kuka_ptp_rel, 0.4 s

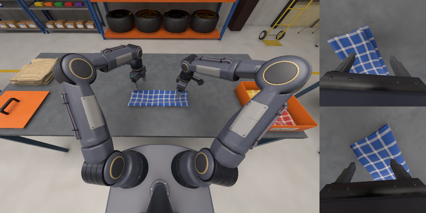R joints 10 37 32 94 -45 63 -22, 508 -144 904, 10 1 -99, -88 47 -8, 88. L joints -3 48 15 69 -31 75 -92, 568 134 904, -5 0 -100, 88 -46 -5, 88. Torso joints 452. Base. Head 0 58. Camera 42 0 1451, 53 0 -85, 0 -100 0

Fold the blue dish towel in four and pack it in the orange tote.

R: PTP_REL {A1 -5.34, A2 -2.48, A3 -2.85, A4 4.78, A5 -0.24, A6 -3.48, A7 18.20}
L: PTP_REL {A1 -1.48, A2 2.36, A3 2.64, A4 -2.41, A5 -1.37, A6 2.89, A7 -9.83}
